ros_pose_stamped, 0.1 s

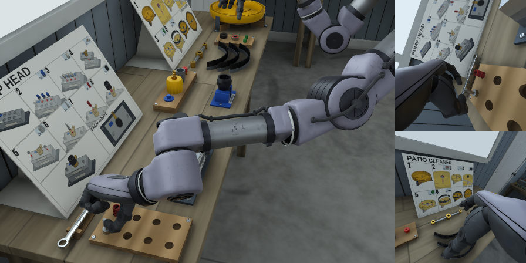R 554 -176 1076, 28 18 -94, 62 -78 3, 96, tips 15 -12 123, 26 105 124, 5 106 125, -16 106 122, -40 102 103. L 650 636 911, 41 34 -85, -86 47 -22, 12, tips 16 -28 108, 22 -65 110, 5 -44 74, -11 -40 66, -27 -38 59. Base. Camera 339 1052 1474, 21 -78 -59, -97 -26 0
right_pose: {position: {x: 0.5537, y: -0.1764, z: 1.0763}, orientation: {x: -0.929, y: -0.329, z: -0.163, w: 0.039}}
right_gripper: {position: 0.0960}
right_thumb: {thumb_x: 0.0150, thumb_y: -0.0120, thumb_z: 0.1231}
right_index: {index_x: 0.0259, index_y: 0.1054, index_z: 0.1244}
right_middle: {middle_x: 0.0050, middle_y: 0.1063, middle_z: 0.1253}
right_ring: {ring_x: -0.0161, ring_y: 0.1062, ring_z: 0.1217}
right_little: {little_x: -0.0397, little_y: 0.1020, little_z: 0.1032}
left_pose: {position: {x: 0.6501, y: 0.6359, z: 0.9109}, orientation: {x: -0.514, y: 0.812, z: 0.037, w: 0.273}}
left_gripper: {position: 0.0117}
left_thumb: {thumb_x: 0.0159, thumb_y: -0.0275, thumb_z: 0.1085}
left_index: {index_x: 0.0225, index_y: -0.0648, index_z: 0.1097}
left_middle: {middle_x: 0.0050, middle_y: -0.0436, middle_z: 0.0744}
left_ring: {ring_x: -0.0113, ring_y: -0.0403, ring_z: 0.0656}
left_little: {little_x: -0.0271, little_y: -0.0378, little_z: 0.0594}
base: {forward: 0.0000, left: 0.0000, turn_left: 0.000}

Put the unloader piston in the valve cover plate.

right_pose: {position: {x: 0.5536, y: -0.1766, z: 1.0763}, orientation: {x: -0.929, y: -0.329, z: -0.163, w: 0.039}}
left_pose: {position: {x: 0.6496, y: 0.6354, z: 0.8996}, orientation: {x: -0.515, y: 0.812, z: 0.037, w: 0.273}}
left_gripper: {position: 0.0058}
left_thumb: {thumb_x: 0.0159, thumb_y: -0.0311, thumb_z: 0.1084}
left_index: {index_x: 0.0225, index_y: -0.0598, index_z: 0.1098}
left_middle: {middle_x: 0.0050, middle_y: -0.0437, middle_z: 0.0745}
left_ring: {ring_x: -0.0114, ring_y: -0.0403, ring_z: 0.0657}
left_little: {little_x: -0.0271, little_y: -0.0378, little_z: 0.0595}
base: {forward: -0.0002, left: -0.0001, turn_left: 0.000}
